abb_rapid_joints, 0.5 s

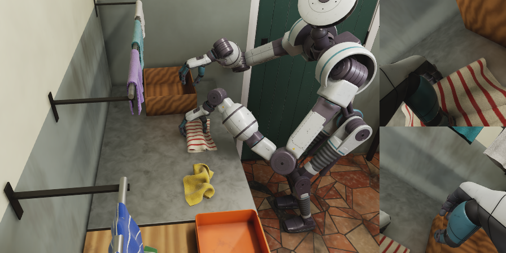R joints 72 36 -37 126 20 -93 49, 730 -133 1044, 31 0 -95, 95 0 31, 36, tips 22 30 153, 30 86 155, 6 86 155. L joints 56 14 -36 109 7 -95 39, 719 18 827, -1 0 -100, -100 -1 1, 86, tips 22 -3 153, 30 -110 155, 6 -110 154. Torso joints 438. Base. Camera 867 1406 1913, -7 -79 -60, -100 9 -1
T_ROB_R: MoveAbsJ [71.6,36.3,-37.5,126.2,20.3,-93.5,48.6], vmax, fine, tool0;
T_ROB_R: g_MoveTo 36.2;
T_ROB_R: Set_thumb [21.5,29.6,153.4];
T_ROB_R: Set_index [29.6,86.2,154.8];
T_ROB_R: Set_middle [5.7,86.1,154.5];
T_ROB_L: MoveAbsJ [56.3,14.5,-36.2,109.3,6.8,-94.9,38.8], vmax, fine, tool0;
T_ROB_L: g_MoveTo 86.3;
T_ROB_L: Set_thumb [21.7,-3.2,152.9];
T_ROB_L: Set_index [29.9,-109.7,154.6];
T_ROB_L: Set_middle [5.8,-110.1,154.5];
Set_torso [437.6];
Set_base [0.0,0.0,0.0];

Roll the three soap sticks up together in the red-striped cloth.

T_ROB_R: Set_thumb [21.5,29.7,153.4];
T_ROB_R: Set_index [30.1,86.6,155.0];
T_ROB_L: MoveAbsJ [57.4,14.9,-36.7,111.6,6.4,-96.4,39.4], vmax, fine, tool0;
T_ROB_L: g_MoveTo 71.7;
T_ROB_L: Set_thumb [22.1,-23.7,152.9];
T_ROB_L: Set_index [29.9,-97.5,154.7];
T_ROB_L: Set_middle [5.8,-103.3,153.9];
Set_base [0.2,-0.2,0.0];
